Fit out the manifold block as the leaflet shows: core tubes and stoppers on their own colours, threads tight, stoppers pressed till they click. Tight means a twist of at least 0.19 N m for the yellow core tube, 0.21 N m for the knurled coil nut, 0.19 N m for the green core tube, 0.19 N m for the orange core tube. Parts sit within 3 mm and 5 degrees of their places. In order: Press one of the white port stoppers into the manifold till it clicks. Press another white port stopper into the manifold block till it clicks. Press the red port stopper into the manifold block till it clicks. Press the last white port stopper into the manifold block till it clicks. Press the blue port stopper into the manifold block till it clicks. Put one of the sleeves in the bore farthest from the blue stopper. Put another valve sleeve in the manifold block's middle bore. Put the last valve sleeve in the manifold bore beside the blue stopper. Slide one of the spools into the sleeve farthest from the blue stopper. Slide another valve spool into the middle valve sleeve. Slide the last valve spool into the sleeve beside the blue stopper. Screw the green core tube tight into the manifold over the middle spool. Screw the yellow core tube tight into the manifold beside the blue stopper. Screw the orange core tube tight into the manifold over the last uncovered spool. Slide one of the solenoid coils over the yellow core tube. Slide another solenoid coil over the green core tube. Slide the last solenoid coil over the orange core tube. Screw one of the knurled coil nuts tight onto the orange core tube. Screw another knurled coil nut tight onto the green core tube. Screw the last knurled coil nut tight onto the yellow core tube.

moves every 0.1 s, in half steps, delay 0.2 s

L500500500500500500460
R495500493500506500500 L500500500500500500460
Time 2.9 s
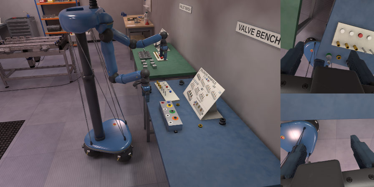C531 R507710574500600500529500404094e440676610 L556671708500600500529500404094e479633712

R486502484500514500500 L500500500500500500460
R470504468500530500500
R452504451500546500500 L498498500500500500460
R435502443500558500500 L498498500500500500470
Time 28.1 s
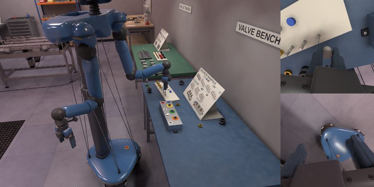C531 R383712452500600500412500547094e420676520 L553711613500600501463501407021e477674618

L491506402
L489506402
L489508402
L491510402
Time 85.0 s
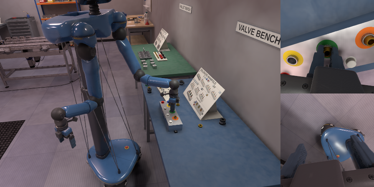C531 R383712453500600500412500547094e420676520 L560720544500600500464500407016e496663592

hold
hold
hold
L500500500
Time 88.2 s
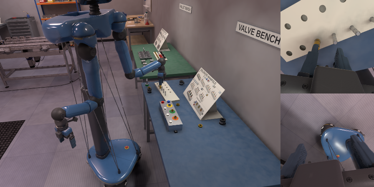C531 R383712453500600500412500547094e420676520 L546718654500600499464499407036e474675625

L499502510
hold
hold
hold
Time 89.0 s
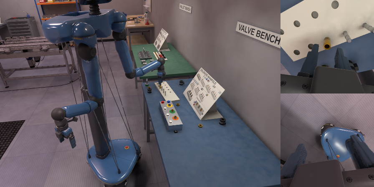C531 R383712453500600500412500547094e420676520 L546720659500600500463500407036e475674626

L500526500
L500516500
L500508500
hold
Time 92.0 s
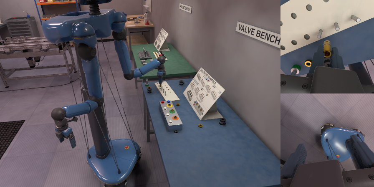C531 R383712453500600500412500547094e420676520 L545710640500600501464501407017e471675622

L513498397
L517496397
L521496398
L523494398
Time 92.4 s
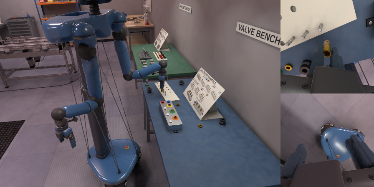C531 R383712453500600500412500547094e420676520 L547710617500600501463501407017e470675619

L524490396
L524488396
L523486398
L523486400
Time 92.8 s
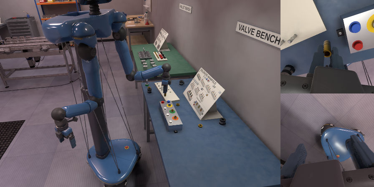C531 R383712453500600500412500547094e420676520 L551708594500600501463501407017e477674614

L520492406
L515502417
L510510439
L507514463
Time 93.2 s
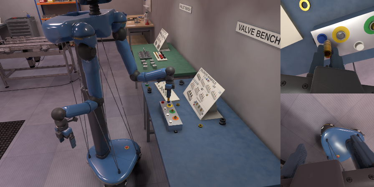C531 R384712452500600500412500547094e420676520 L556706573500600501464500407017e486671606

L502508482
hold
hold
L500500502
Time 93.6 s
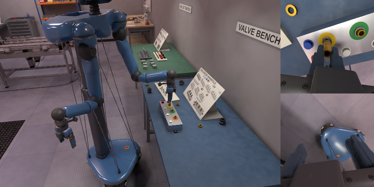C531 R384712452500600500412500547094e420676520 L557709565500600500464500407017e489669602

hold
L500504502
L502510502
L500514502
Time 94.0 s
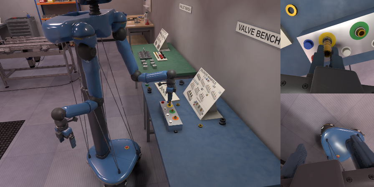C531 R383712453500600500412500547094e420676520 L557709565500600500463500407017e489669602

L500516500
L500522500
L500526500
L500528500
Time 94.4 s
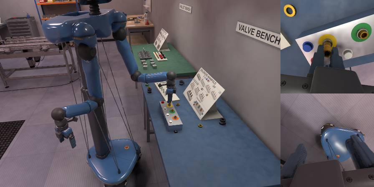C531 R383712453500600500412500547094e420676520 L557712566500600500464500407017e488669603

L500526500
L500522500
L500518500
L500510500
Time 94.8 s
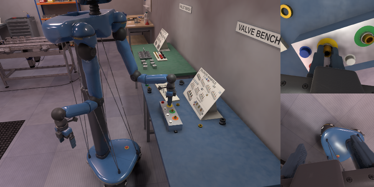C531 R383712452500600500412500547094e420676520 L557719566500600500464500407017e487670603

hold
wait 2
L500504502500500500515
L500504502500500500513
hold
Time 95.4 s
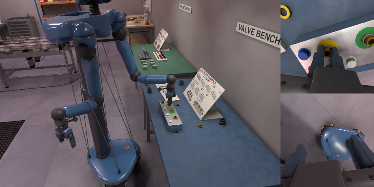C531 R383712453500600500412500547094e420676520 L557720566500600500464500407017e487670603

L500502500
hold
hold
L500488500
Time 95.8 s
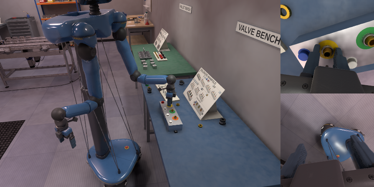C531 R384712453500600500412500547094e420676520 L557721566500600500464500407030e487670603

L500470500
L499458508
L497454520
L495460540
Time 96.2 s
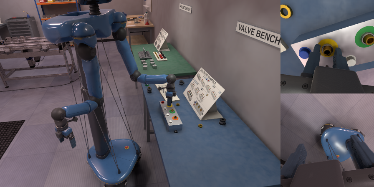C531 R383712452500600500412500547094e420676520 L557718566500600500464500407030e487670603

L494472564
L491484584
L492490596
L489498599
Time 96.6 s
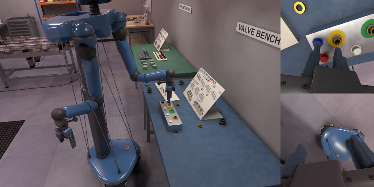C531 R383712452500600500412500547094e420676520 L556709574500600500464500407030e486671607

L489504601
L491508602
L491510602
L489514601
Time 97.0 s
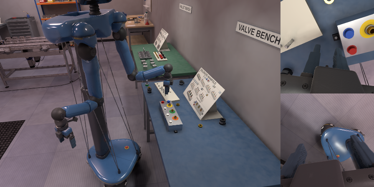C531 R383712453500600500412500547094e420676520 L554708596500600499463499407030e480673614

L489514601
L491514602
L491514604
L489516597
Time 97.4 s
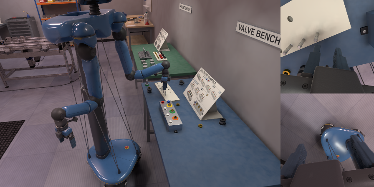C531 R383712452500600500412500547094e420676520 L552711618500600499463499407030e475675619

L490516590
L495512572
L498508548
L499506526
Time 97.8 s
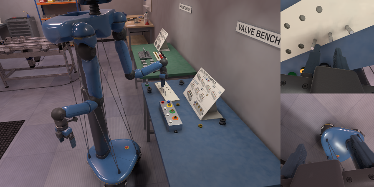C531 R383712453500600500412500547094e420676520 L549714640500600499464499407030e474675622

L499502510
L500500502
hold
hold
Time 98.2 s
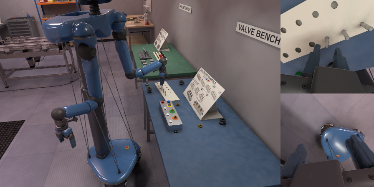C531 R383712453500600500412500547094e420676520 L549716647500600500463500407030e474674624

L500508500
L500516500
L500528500
L500534500
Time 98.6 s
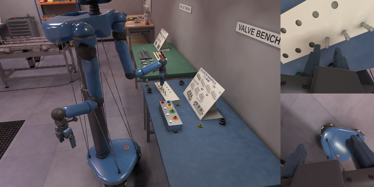C531 R383712453500600500412500547094e420676520 L549717647500600500464500407030e474674624

L500528500
L500518500
hold
L498502500
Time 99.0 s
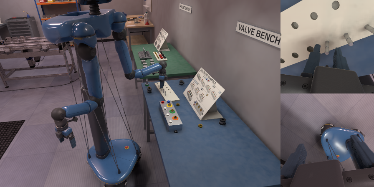C531 R383712453500600500412500547094e420676520 L549723647500600500464500407030e473675623

hold
hold
L500500500500500500470
hold
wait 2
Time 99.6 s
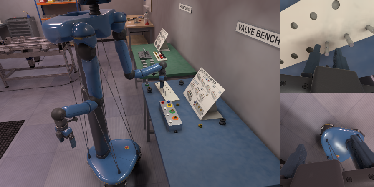C531 R383712453500600500412500547094e420676520 L549724647500600500464500407030e473675623

hold
hold
L500496500
L500482500
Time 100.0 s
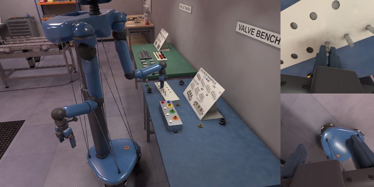C531 R383712453500600500412500547094e420676520 L549724647500600500464500407009e473675623

L500466500
L500456500
L500454500
L500470500
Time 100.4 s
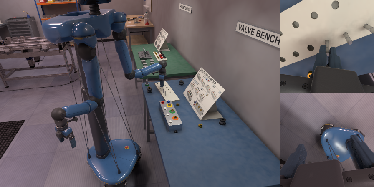C531 R383712453500600500412500547094e420676520 L549720647500600500464500407009e473675623

hold
hold
hold
L500484500
